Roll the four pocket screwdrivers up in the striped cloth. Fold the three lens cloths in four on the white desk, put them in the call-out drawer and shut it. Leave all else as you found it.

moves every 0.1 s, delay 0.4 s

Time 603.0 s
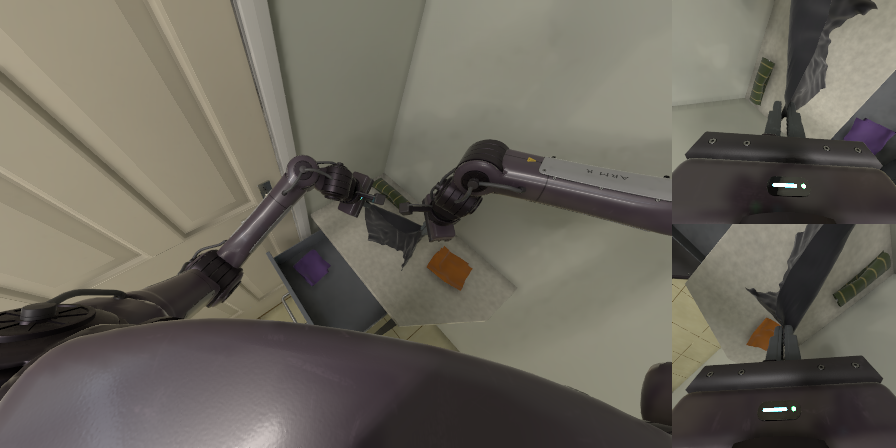C558 R565637333508597522494479598002e614546275 L527637357548580536461555427007e437610287 E509557

R511499503500484494500e501494499 L496499479491487495500e511510481
R508499504499484494500 L500499479492486495500
R506500504497484495500 L504500478492486495500
R504500505496484496500 L506500478492486496500
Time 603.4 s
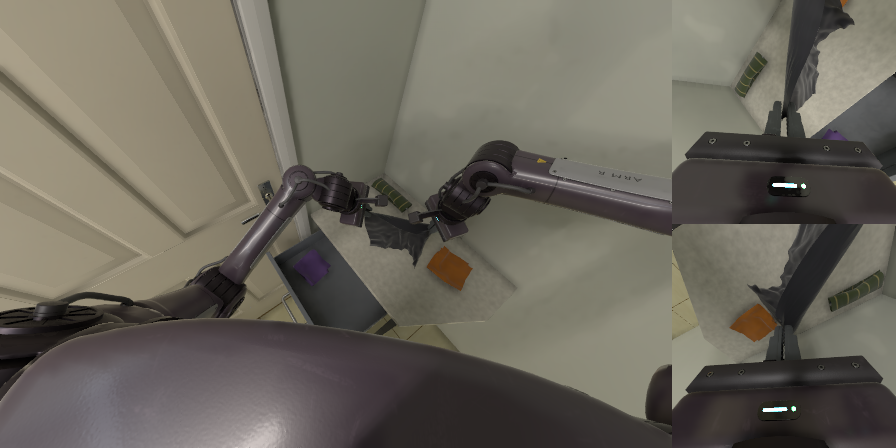C558 R571637335511596525468480593002e616545273 L525637349547581535482547414007e440615280 E509557

R502500505497484496500 L506500477492486496500
R502499505497484496500 L507499476492486495500
R502499505497484496500 L507499476492486495500
R501498505497484496500 L507499476492486496500
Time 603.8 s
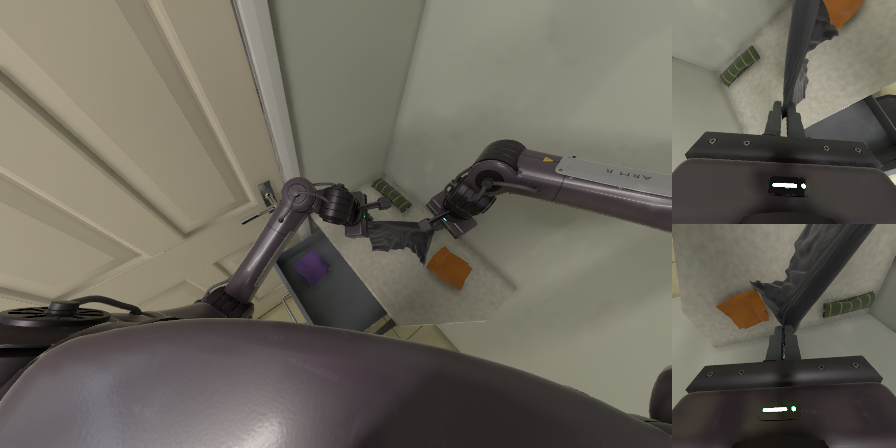C558 R574637337511596526444485582002e616543273 L526637339546582534504536407007e444619271 E509557

R501499505497484496500 L507499477492486496500
R501499506496484496500 L507500477492486495500
R502499506496484496500 L507500477492486495500
R502499506497485495500 L506500477492486495500
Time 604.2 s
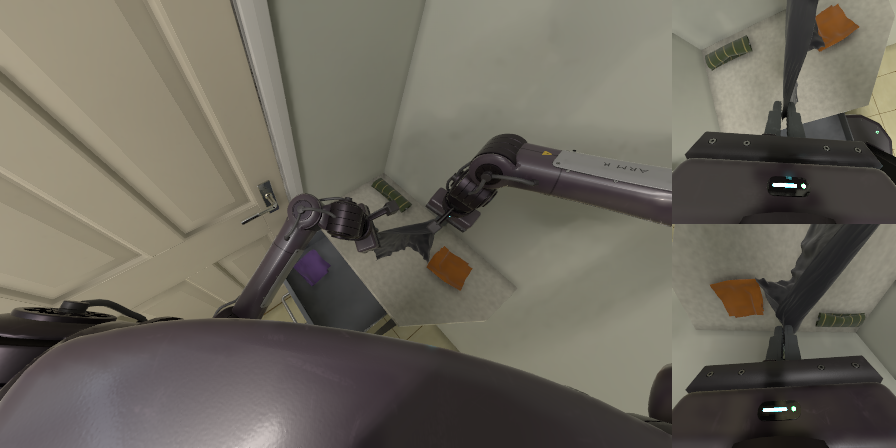C558 R576637339511597523425492566002e615542274 L529637329545583533527523406007e449621261 E509557

R503499505498486495500e493494507 L505500477492487496500
R502499503499491497500 L503499485495492498500
R500498501500497499500
hold
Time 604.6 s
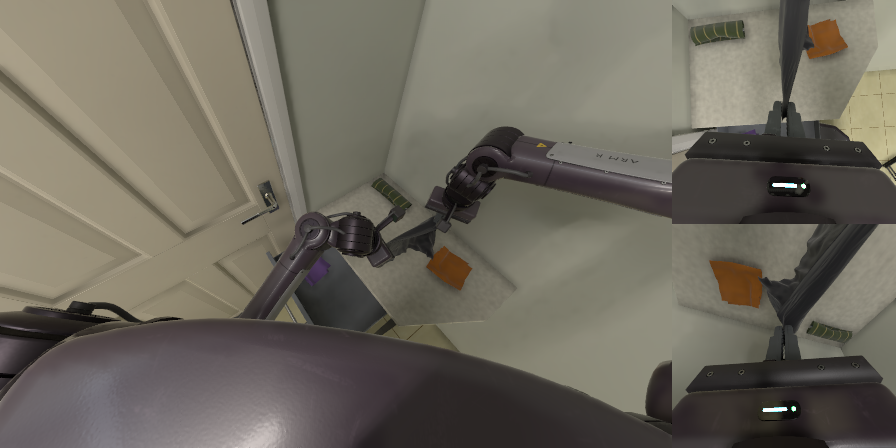C558 R576637342510597520411500545002e613541277 L533637320543584532548509413007e450622254 E509557

hold
hold
R500499499
hold
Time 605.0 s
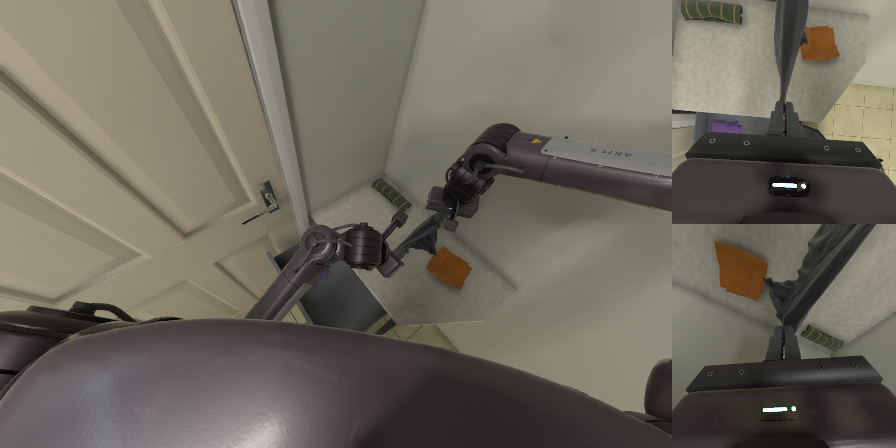C558 R577637344511598519405505532002e611539278 L536637314542585531559500419002e448623252 E509557

hold
hold
hold
hold
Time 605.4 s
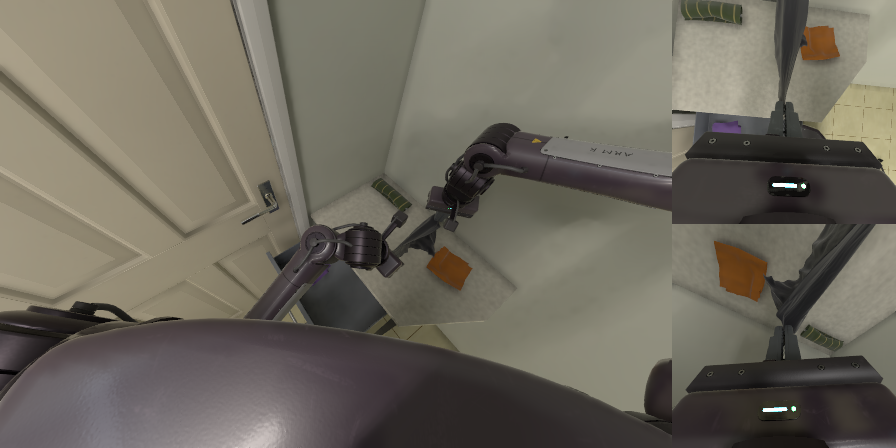C558 R577637344511598519405505532002e611539278 L536637314543585531559500419002e448623252 E509557

hold
hold
hold
hold
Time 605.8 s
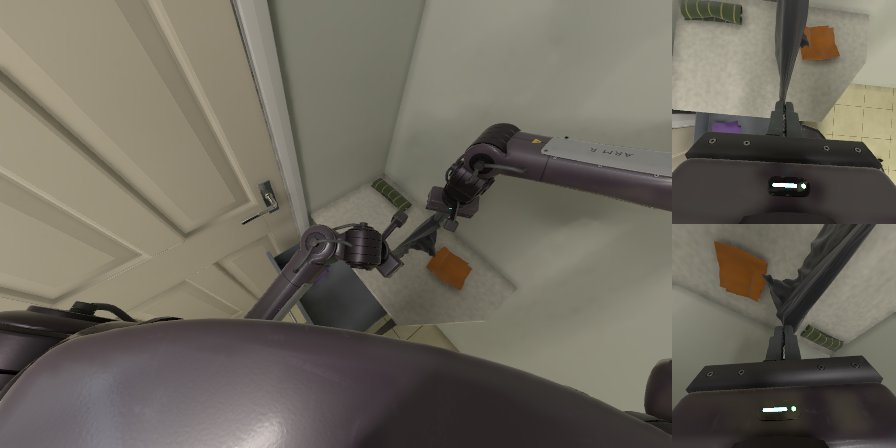C558 R577637344511597519405505532002e611539278 L536637314543585531559500419002e448623252 E509557

hold
hold
hold
hold
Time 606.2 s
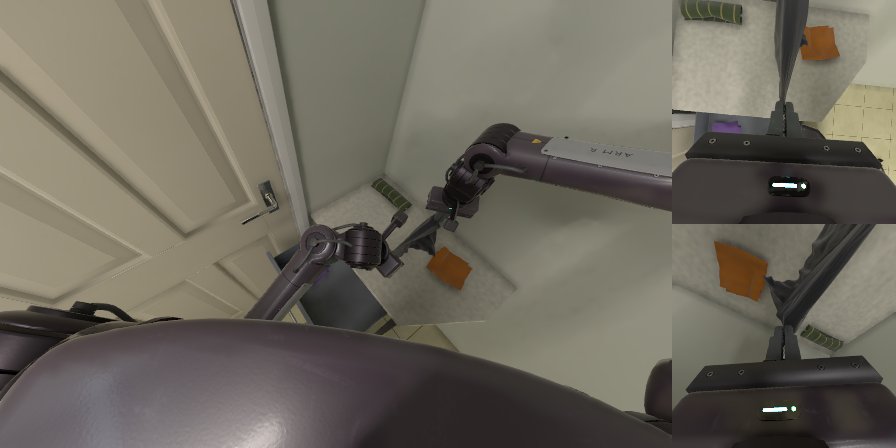C558 R577637344511597519405505532002e611539278 L536637314543585531559500419002e448623252 E509557

hold
hold
R499507500500504501500 L497499500
R497515500500507502500 L496499501500501501500
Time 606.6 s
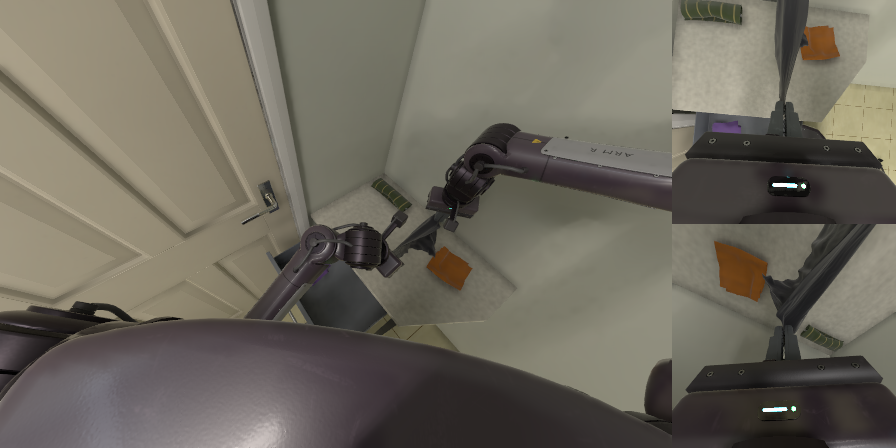C558 R577637344511597519405505532002e611539278 L536637314543585531559500419002e448623252 E509557

R496518500501508502500 L496499501499501501500
R495518500501508502500 L496499501499500502500
R495518500500508502500 L497498501
R496517500500508502500
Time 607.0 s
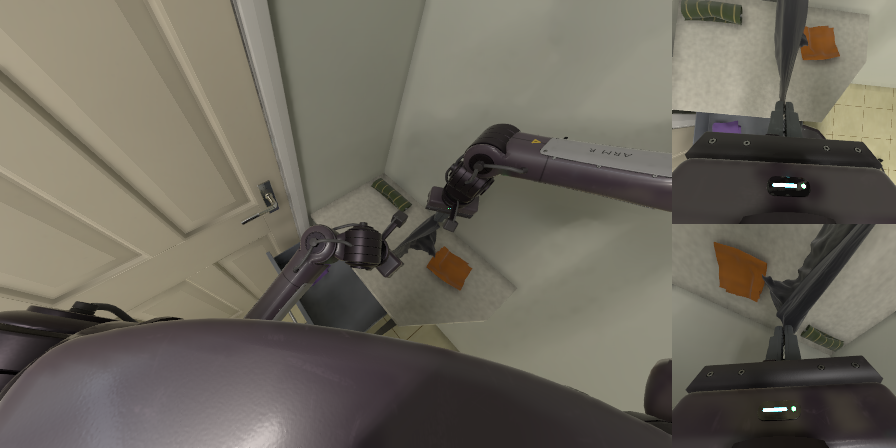C558 R577639344511598519406504534002e611540279 L535637314543585531559500419002e449623252 E509557

R497510499 L497499500499501501500
R499503499501502500500
hold
hold
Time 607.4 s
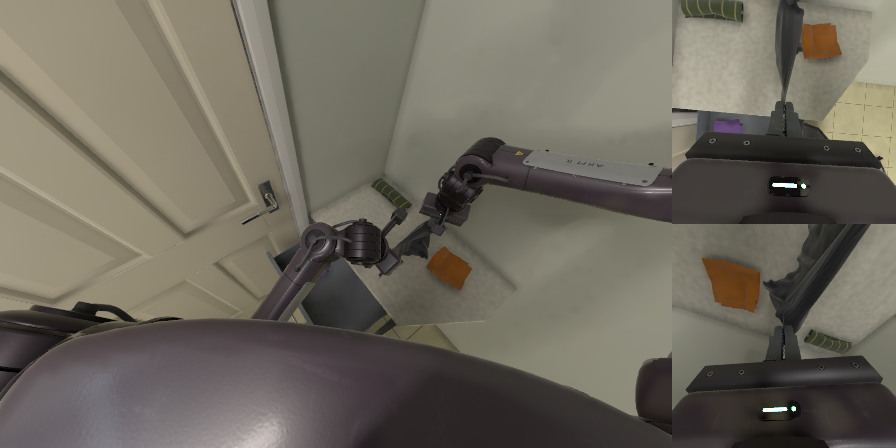C558 R575647344509598517410501544002e609545281 L535637315541586530559500419002e453623249 E509557

hold
hold
hold
hold
